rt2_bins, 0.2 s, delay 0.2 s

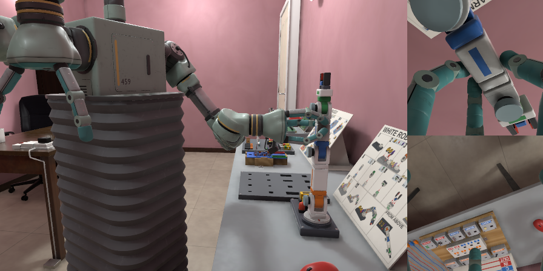R 329 -381 349, 0 0 -100, 49 87 0, 142, tips 0 -82 147, 71 41 147, -71 41 147. L 608 158 299, 91 43 0, -43 91 0, 27, tips 0 39 147, 11 -7 148, -11 -7 148. Base. Camera 763 -601 413, -56 81 -18, 82 57 -2

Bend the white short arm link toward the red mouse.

0 128 128 128 128 128 128 0 128 128 128 128 128 128 128 128 128 128 128 128 128 128 128 243 128 119 125 116 135 121 136 132 121 128 128 128
